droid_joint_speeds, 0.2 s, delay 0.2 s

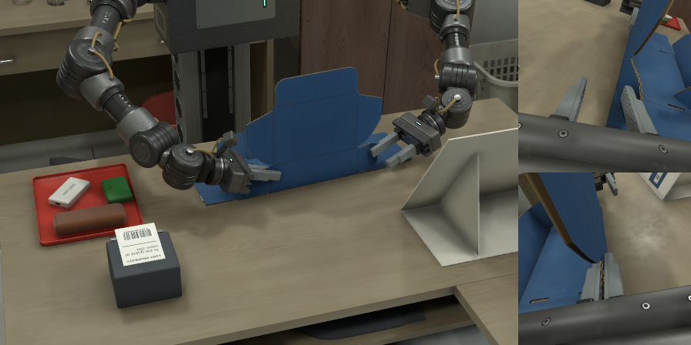R joints 84 31 -114 68 5 49 -106, 647 -92 48, 0 95 -31, 100 1 3, 2. L joints 79 41 -102 72 -7 43 -112, 661 164 45, 18 -93 -31, -98 -18 -1, 46. Torso joints 609. Base. Camera 2052 -633 1045, -79 28 -55, 34 94 0

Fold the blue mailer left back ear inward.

[0.00, 0.00, 0.00, 0.01, 0.00, -0.01, 0.00, 1.00, 0.05, -0.25, -0.07, -0.15, -0.05, 0.19, -0.07, 0.58, 0.000, 0.000, 0.000, 0.00]
